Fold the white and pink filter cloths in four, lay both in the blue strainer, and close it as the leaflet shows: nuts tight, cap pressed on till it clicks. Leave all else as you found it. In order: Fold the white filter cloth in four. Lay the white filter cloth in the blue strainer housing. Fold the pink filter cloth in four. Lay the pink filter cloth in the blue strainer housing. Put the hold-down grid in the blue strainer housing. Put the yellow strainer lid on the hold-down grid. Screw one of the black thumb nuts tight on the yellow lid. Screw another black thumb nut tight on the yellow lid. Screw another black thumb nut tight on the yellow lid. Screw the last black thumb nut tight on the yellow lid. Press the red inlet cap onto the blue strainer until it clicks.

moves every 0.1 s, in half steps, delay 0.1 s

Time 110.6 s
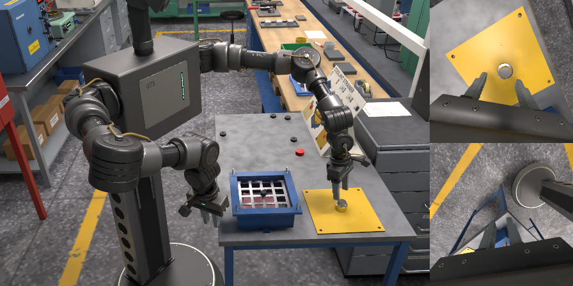C532 R489702454509598515413500549023e442609404 L605726510514598487432500426061e573625567

hold
hold
hold
L499508486
L501516473
L499520477
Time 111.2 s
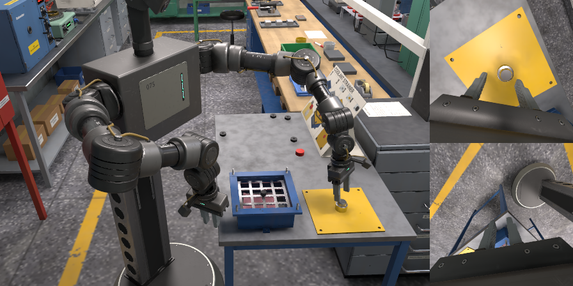C532 R489702454509598515413500549023e442609404 L605727508514598487432500426061e572627564

L500520491
L501518498
L502518501
L499518502
L499520502
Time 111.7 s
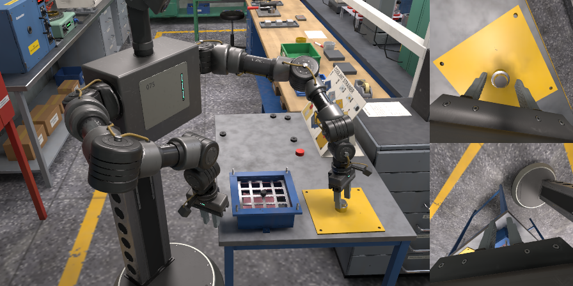C532 R489702454509598515413500549023e442609404 L606732506514598487432500426061e571631561

L500524500
L500528500
L498522499
hold
hold
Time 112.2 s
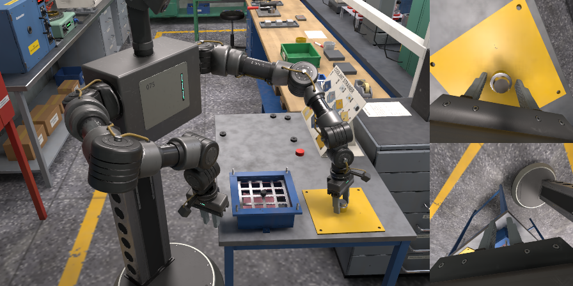C532 R489702454509598515413500549023e442609404 L606738506514598487432500426061e570634560

L499498502500500500460
L500498500500500500460
L500500500500500500460
L500500500500500500460
L500500500500500500460
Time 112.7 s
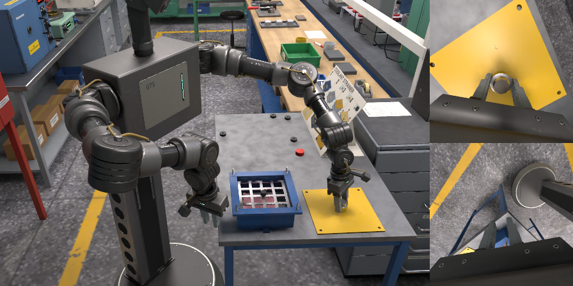C532 R489702454509598515413500549023e442609404 L606738506514598487432500426041e570634560

L500500500500500500490
L500500500500500500490
L500500500500500500490
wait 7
L500474500
L500446500
L501408498
L497380498498502499500
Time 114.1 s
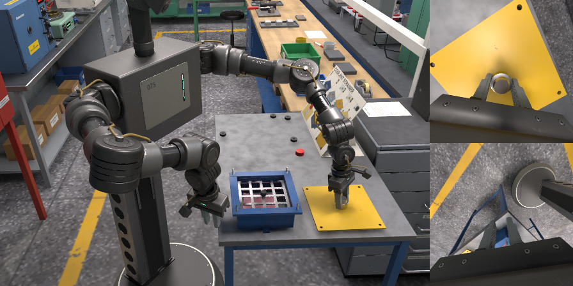C532 R489702454509598515413500549023e442609404 L606730507514598488432500426041e572628562

L494370499
L484374500
L456400501e502426529
L427424500e501442526
L401454504e501460523
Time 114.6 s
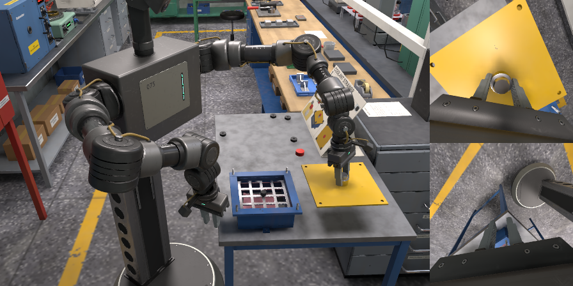C532 R489702454509598515413500549023e443609404 L598705507514598487432500427041e573610570

L388476504e499476513
L382490505e498486503
L383492503e496490491
L385492504e495494481
L382492505500504500500e492494470
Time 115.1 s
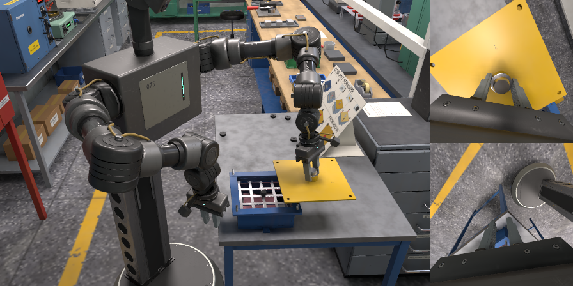C532 R489702454509598515413500549023e442609404 L570703508515598487432500427041e573607570

L381494504e489494459
L381494504e484492450
L383492503e476488436
L392496504e474492432
L416506503e478504442
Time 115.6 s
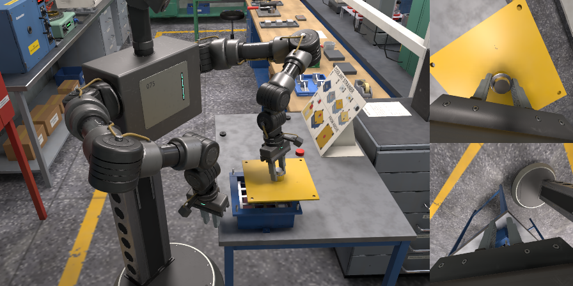C532 R489702454509598515413500549023e443609404 L541702509515598486431500427041e568605556

L445516504e486518460
L476516502e495514481
L492512502e498508492
hold
hold
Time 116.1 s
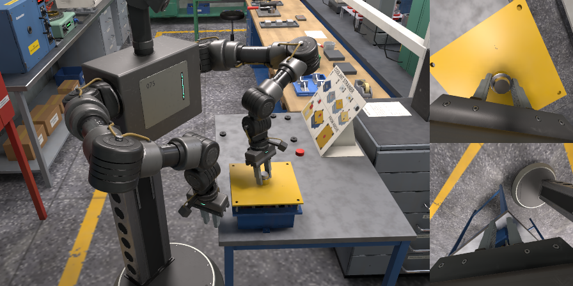C532 R489702454509598515413500549023e443609404 L534707510514598487431500428041e566609550

hold
hold
hold
L500498500
L500500500
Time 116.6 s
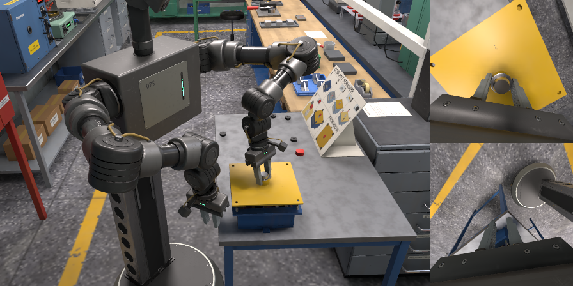C532 R489702454509598515413500549023e443609404 L534707509514598486431500428041e566609550

L500504500
L498506499
L497508501
L497510501
L499514502
